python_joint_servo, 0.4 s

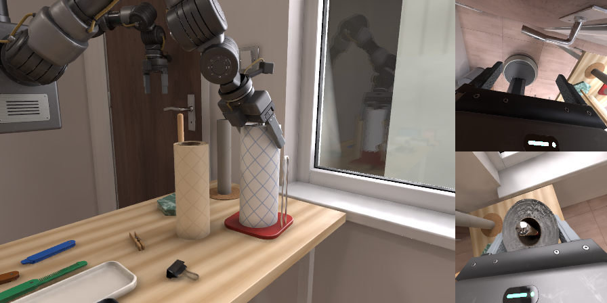R joints 144 40 109 105 57 2 130, 377 -692 201, 61 -6 -79, -9 -100 0, 82. L joints 124 -13 -108 62 -84 41 163, 532 -49 316, 0 0 -100, 0 -100 0, 110. Torso joints 683. Camera -158 -1075 302, 72 66 -19, 68 -74 0
right.servo_j([2.516, 0.692, 1.896, 1.841, 0.991, 0.035, 2.261])
right.gripper.move(0.082)
left.servo_j([2.161, -0.231, -1.884, 1.088, -1.460, 0.714, 2.837])
left.gripper.move(0.110)
torso.move(0.683)

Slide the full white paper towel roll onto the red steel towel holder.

right.servo_j([2.514, 0.693, 1.900, 1.842, 0.989, 0.031, 2.260])
right.gripper.move(0.105)
left.servo_j([2.161, -0.232, -1.885, 1.087, -1.460, 0.715, 2.836])
